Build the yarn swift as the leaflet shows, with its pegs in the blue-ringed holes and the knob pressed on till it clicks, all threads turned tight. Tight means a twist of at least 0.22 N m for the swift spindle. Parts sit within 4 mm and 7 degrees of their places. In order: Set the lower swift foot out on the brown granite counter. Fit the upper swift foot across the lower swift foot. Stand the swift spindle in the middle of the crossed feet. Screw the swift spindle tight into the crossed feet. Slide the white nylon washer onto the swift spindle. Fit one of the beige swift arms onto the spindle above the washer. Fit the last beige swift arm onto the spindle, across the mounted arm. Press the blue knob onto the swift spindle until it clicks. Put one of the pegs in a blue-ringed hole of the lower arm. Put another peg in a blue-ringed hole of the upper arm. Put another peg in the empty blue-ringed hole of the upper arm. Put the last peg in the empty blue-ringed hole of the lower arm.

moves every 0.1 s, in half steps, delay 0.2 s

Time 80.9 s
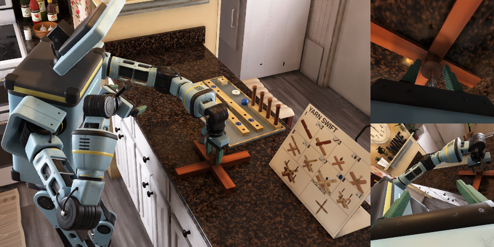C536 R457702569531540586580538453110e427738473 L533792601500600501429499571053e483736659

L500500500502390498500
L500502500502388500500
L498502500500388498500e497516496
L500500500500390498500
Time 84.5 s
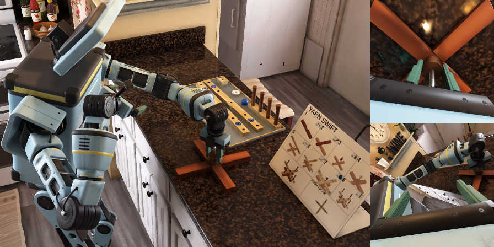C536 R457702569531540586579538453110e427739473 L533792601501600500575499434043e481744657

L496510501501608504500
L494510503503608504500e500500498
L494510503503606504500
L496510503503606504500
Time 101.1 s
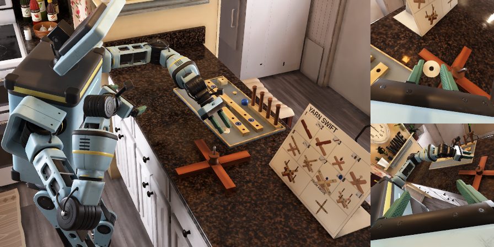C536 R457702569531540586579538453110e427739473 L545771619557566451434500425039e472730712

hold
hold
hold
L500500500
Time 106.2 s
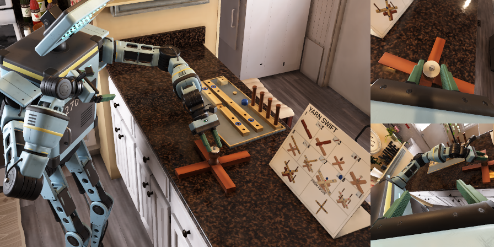C536 R431702590552540576565538435110e379739504 L534779599540566437415500447039e484735705

L500510500
L500510500
L500512500
L500512500
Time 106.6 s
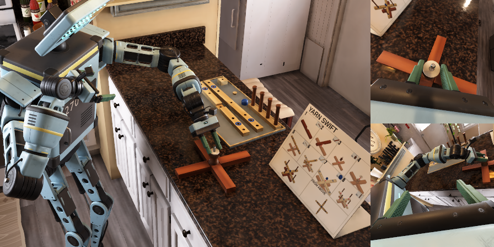C536 R431702590552540576565538435110e379739504 L534782599540566437415500447039e484736705

L500512500e500498498
L500510500
L500506500
hold
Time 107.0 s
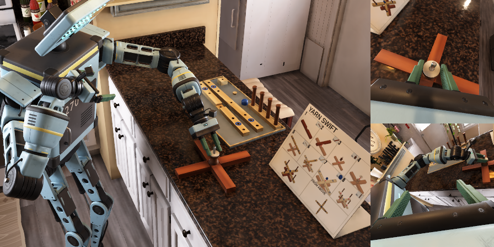C536 R431702590552540576565538435110e379739504 L534784599540566437415500447039e484737704

L500500500
hold
hold
hold
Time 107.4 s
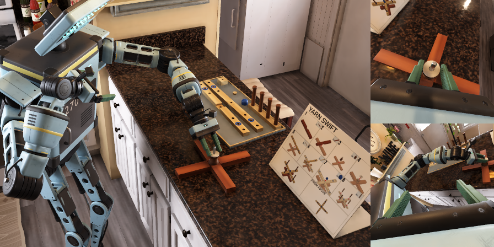C536 R431702590552540576565538435110e379739504 L534784599540566437416500447039e484737704

hold
hold
L500500500500500500517
hold
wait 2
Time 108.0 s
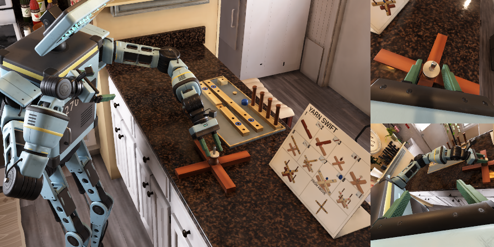C536 R431702590552540576565538435110e379739504 L534784599540566437415500447054e484737704

L500494500
L498480502
L497462505
L494442509
L494436523502500500488
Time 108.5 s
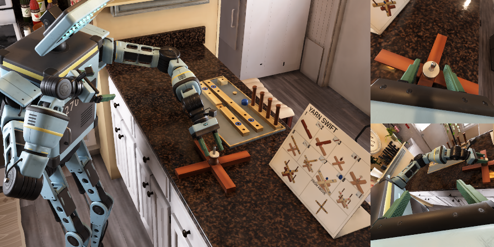C536 R431702590552540576565538435110e379739504 L534782599540566437415500447056e484736705

L499446553502502500500
L503470583
L506492601500504502500e481484589
L509506608
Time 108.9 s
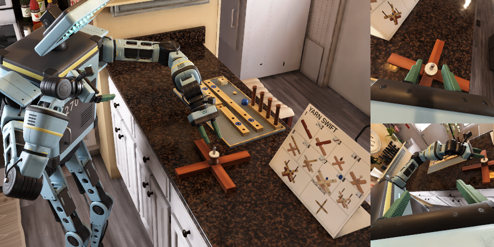C536 R431702589552540576565538435110e379739504 L533770605540567437415501447044e484730712

L509510610502504502500
L507510608502504502500
L509510606502504502500
L509512610502504502500
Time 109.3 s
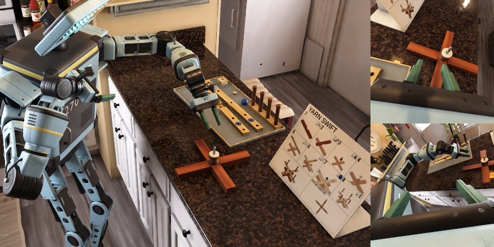C536 R431702590552540576565538435110e379739504 L534770628538567437414501449044e479728731

L509510608502504502500
L507510608
L507510606502504502500
L509510608
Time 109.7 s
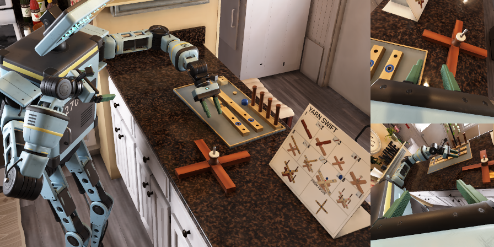C536 R431702590552540576565538435110e379739504 L536772651536568437413501451044e470728747

L509510610502504502500
L507510608502504502500
L509508606500504502500
L509510608500504502500
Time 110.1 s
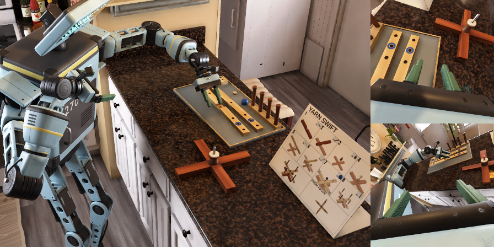C536 R431702590552540576565538435110e379739504 L538774675534570437412501453044e460728758

L507510608502504502500
L508510602502504502500
L507510594
R500500500 L507508582502502502500
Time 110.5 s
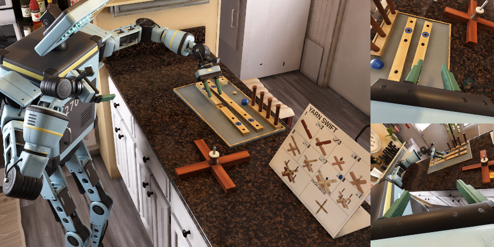C536 R431702590552540576565538435110e379739504 L539776698532570436410500456044e453727765

L505504564
L504504544
L502504522
hold
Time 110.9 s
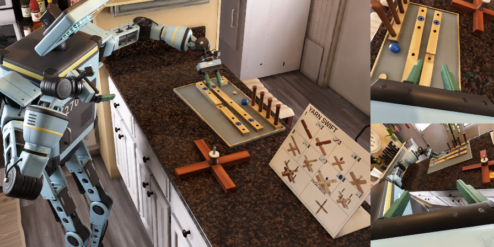C536 R431702590552540576565538435110e379738504 L541777716530571437410500457044e450727767

hold
L504514489e509498494
L506528479
L511540470
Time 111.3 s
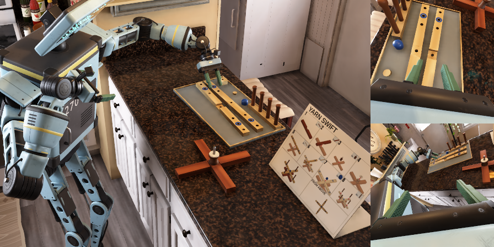C536 R431702590552540576565538435110e379738504 L541778719530571437410500457044e450727767

L511546470
L508548476
L503546485
L501540494
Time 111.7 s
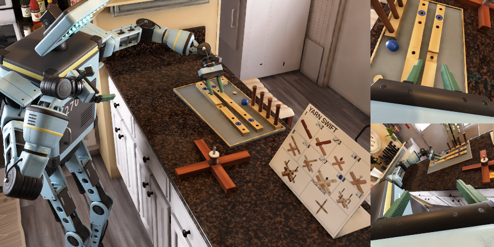C536 R431702590552540576565538435110e379738504 L543786713530571437410500457044e454729764

L500534500
L500526500
L500520498
hold
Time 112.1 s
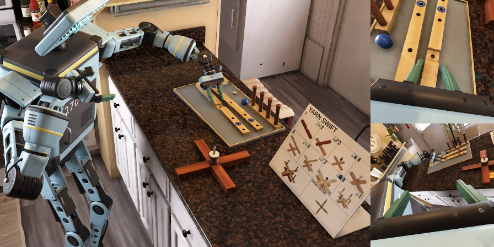C536 R431702590552540576565538435110e379738504 L544795712530572437410500457044e456732762

hold
hold
L500500502
hold
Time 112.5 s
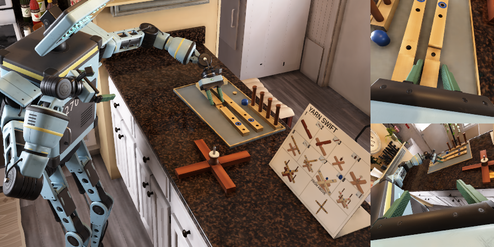C536 R431702590552540576565538435110e379738504 L544797711530571437410500457044e456733761

hold
L502500500500500500460
L502500502500500500460
L502500502500500500460
L500500500500500500466
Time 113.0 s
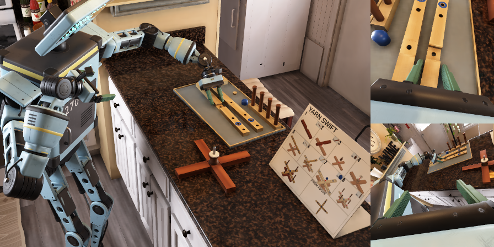C536 R431702590552540576565538435110e379739504 L544797712530572437410500457044e456733761

L500498500
L500484500
L500466498
L501446494
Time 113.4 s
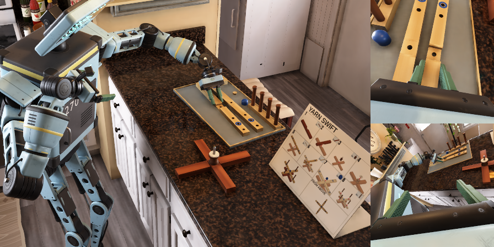C536 R431702590552540576565538435110e379739504 L544797712530572437410500457034e456733761

L498438486500494500500
L491448459500482500500
L484466434500472498500
L480478422498472498500
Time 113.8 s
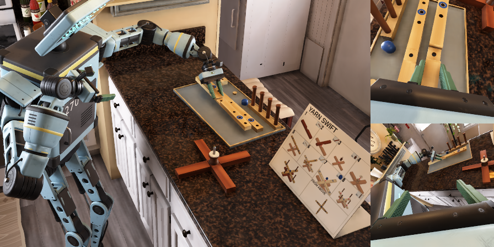C536 R431702590552540576565538435110e379738504 L544787710531572438411500455034e455729763

L482482424498472498500
L483486430498472500500
L484486432498474500500
L481488430498474500500
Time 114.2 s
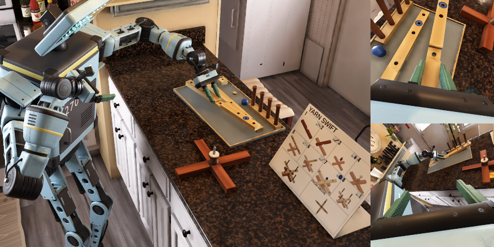C536 R431702590552540576565538435110e379739504 L540782693546572447424501435034e452727765

L480486424498472498500
L480484420500468498500
L479484416500466498500
L478482412498464498500
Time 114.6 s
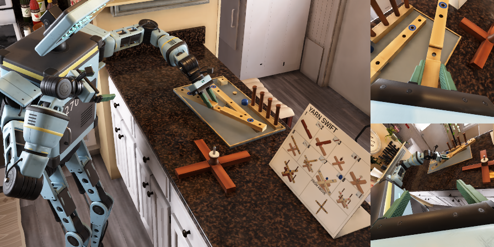C536 R431702590552540576565538435110e379738504 L535779678555572457439500421034e457727761

L477482415498464498500
L475484415498464500500e561514412
L474484413498466500500e561504398
L474482413500466498500e557502388
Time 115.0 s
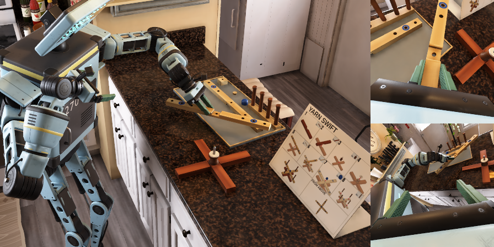C536 R431702590552540576565538435110e379738504 L530776659565571474463500407034e468732748

L474484413500466498500e549506377
L472486414500466500500
L474482413500466500500
L470486414500466500500e520482364
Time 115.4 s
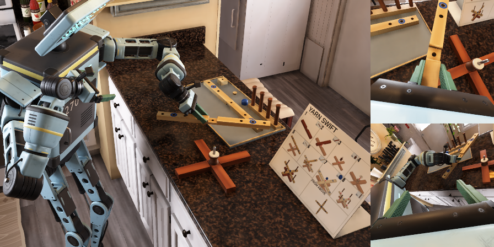C536 R431702590552540576565538435110e379739504 L525773641569572492489500401034e480733725

L470486414500466498500e512456364
L471482416500466498500e500440366
L472486424500470500500e488444378
L478486433500474498500e479452394
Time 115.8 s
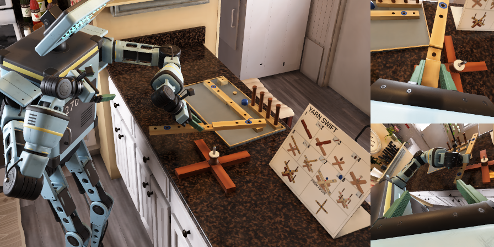C536 R431702590552540576565538435110e379738504 L519770622569572511516500401034e485729696

L482490446500480498500e477462415
L485492460500484500500e478472435
L492494477e487482462
hold
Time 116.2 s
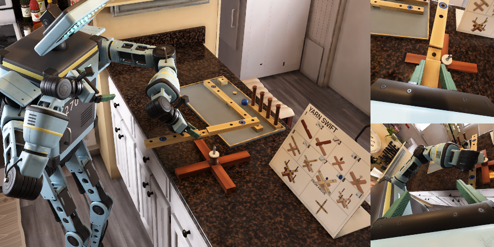C536 R431702590552540576565538435110e379738504 L514767609565572525535500406034e481719673

L500500500500500498500
hold
hold
L516500487500498500500
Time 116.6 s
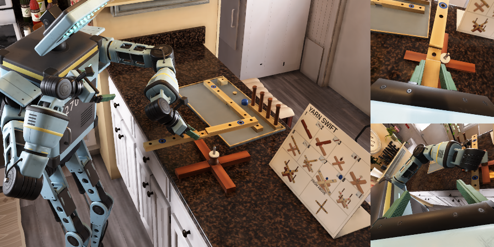C536 R431702590552540576565538435110e379738504 L514767607565571526538500407034e480717668

L534504476
L543506468502496500500
L545506466
L537510471
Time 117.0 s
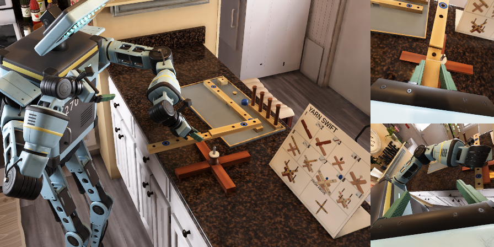C536 R431702590552540576565538435110e379738504 L519768603564572527539500408034e478718665

L527516481500500498500
L516520489
L507518495
hold
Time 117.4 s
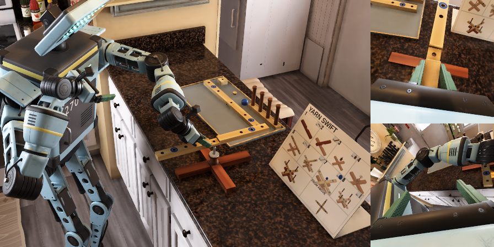C536 R431702590552540576565538435110e379738504 L526771598564572528540501408034e474720657

L498502500
hold
L500500500
hold
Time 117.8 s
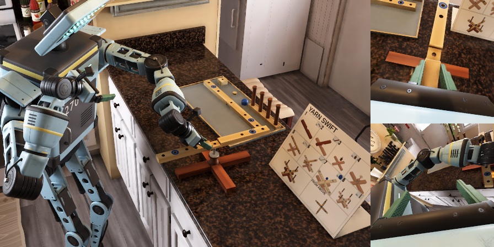C536 R431702590552540576565538435110e379738504 L526773598564571528540500408034e474722656

L500504498
L500508498
L500510500
L500510500
L500510500
